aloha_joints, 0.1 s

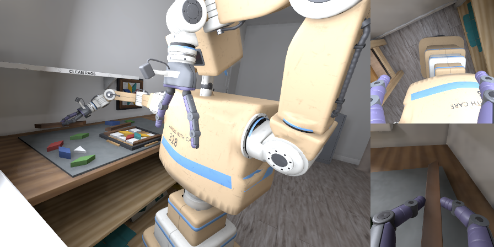R joints 111 105 -101 70 -42 32 151, 396 -705 852, 86 12 -50, 14 -99 0, 20, tips 0 -18 146, 0 19 146. L joints 162 13 -91 110 -74 65 -74, 227 97 1032, 0 0 -100, -1 -100 0, 126, tips 0 75 146, 0 -74 147. Torso joints 319. Base. Camera 449 401 1145, -62 -75 -24, -78 61 11
[2.822, 0.227, -1.589, 1.916, -1.290, 1.132, -1.292, 1.00, 0.000, 0.075, 0.146, 0.000, -0.074, 0.147, 1.935, 1.826, -1.767, 1.227, -0.730, 0.561, 2.643, 0.16, 0.000, -0.018, 0.146, 0.000, 0.019, 0.146, 0.319, 0.000, 0.000, 0.000]

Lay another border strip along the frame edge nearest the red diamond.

[2.822, 0.226, -1.590, 1.916, -1.290, 1.131, -1.292, 1.00, 0.000, 0.075, 0.146, 0.000, -0.074, 0.147, 1.824, 1.799, -1.660, 1.130, -0.860, 0.741, 2.472, 0.04, 0.000, -0.013, 0.144, 0.000, 0.010, 0.144, 0.319, 0.000, 0.000, 0.000]
